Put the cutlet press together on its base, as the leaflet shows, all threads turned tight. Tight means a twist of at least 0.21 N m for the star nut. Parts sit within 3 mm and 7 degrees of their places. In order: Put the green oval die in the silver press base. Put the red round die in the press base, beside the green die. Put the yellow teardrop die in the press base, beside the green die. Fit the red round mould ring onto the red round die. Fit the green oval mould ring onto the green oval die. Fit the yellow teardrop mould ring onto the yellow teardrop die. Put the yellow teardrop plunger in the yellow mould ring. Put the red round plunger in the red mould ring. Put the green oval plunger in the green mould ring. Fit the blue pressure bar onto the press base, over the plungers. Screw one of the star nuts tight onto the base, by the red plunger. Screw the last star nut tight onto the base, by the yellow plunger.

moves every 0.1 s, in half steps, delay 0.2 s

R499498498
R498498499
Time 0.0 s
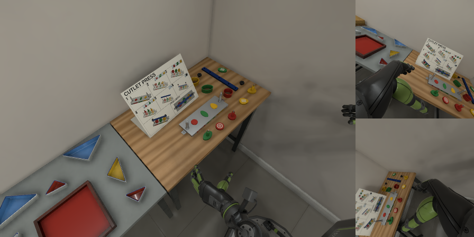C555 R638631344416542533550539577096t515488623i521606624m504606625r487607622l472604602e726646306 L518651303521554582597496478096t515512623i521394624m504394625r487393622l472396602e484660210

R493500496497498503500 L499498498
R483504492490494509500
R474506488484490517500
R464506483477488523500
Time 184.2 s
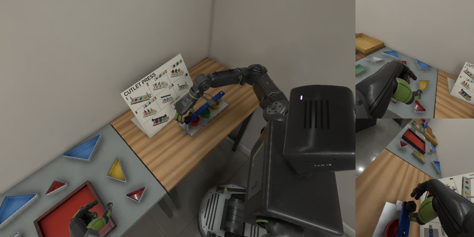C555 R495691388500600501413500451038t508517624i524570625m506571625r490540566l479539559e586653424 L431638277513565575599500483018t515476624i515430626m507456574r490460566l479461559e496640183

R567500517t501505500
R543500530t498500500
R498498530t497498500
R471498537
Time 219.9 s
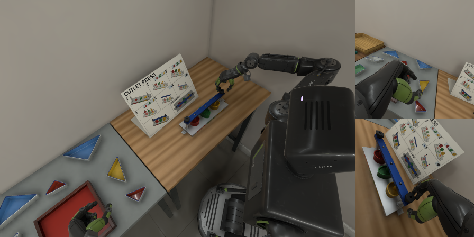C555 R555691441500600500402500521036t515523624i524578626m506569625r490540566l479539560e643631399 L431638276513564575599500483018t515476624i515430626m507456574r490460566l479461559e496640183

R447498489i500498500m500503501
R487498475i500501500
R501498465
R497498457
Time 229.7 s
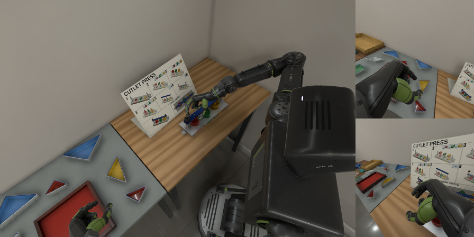C555 R505677383462564434413500550044t515517624i523576625m506576625r490540566l479539559e619634418 L431638276513564575599500483018t515476624i515430626m507456574r490460566l479461559e496640183

hold
hold
R500464500t500490501i500510501m500510500
R502428499t500485501i500516501m500516500
R504414499i500514500
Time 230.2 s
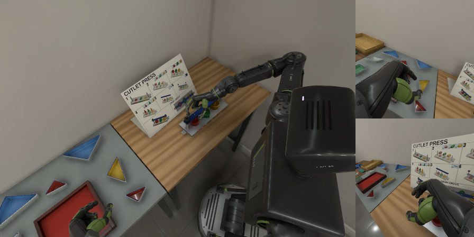C555 R506677383461564434414500550044t515517624i523576625m506576625r490540566l479539559e619634418 L431638276513564575599500483018t515476624i515430626m507456574r490460566l479461559e496640183

R504416499
R502416499
R502422499
R501452498
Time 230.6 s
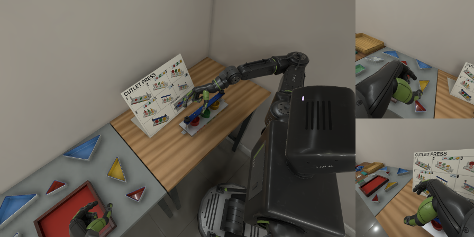C555 R506660384461564434414500550073t515503625i523591625m506591625r490540566l479539559e621634417 L431638276513564575599500483018t515476624i515430626m507456574r490460566l479461559e496640183

R501482498
hold
hold
hold
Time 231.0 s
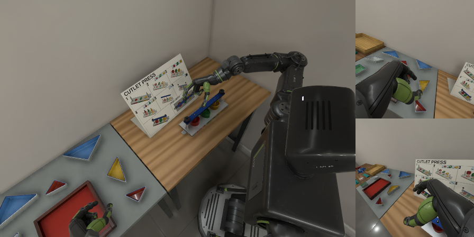C555 R505649383461564434414500550075t515502625i523592625m506592625r490540566l479539559e619634418 L431638276513564575599500483018t515476624i515430626m507456574r490460566l479461559e496640183

hold
hold
hold
hold
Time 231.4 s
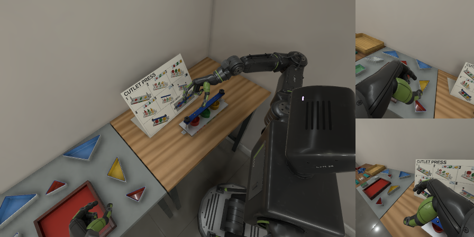C555 R505649383461564434414500550075t515502625i523592625m506592625r490540566l479539559e619634418 L431638276513564575599500483018t515476624i515430626m507456574r490460566l479461559e496640183

hold
hold
hold
hold
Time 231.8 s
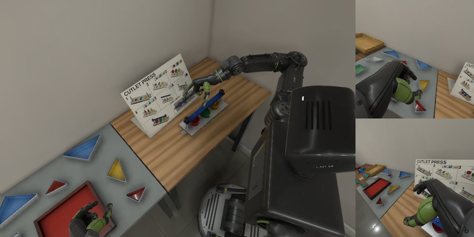C555 R505649383461564434414500550075t515502625i523592625m506592625r490540566l479539559e619634418 L431638276513564575599500483018t515476624i515430626m507456574r490460566l479461559e496640183

done
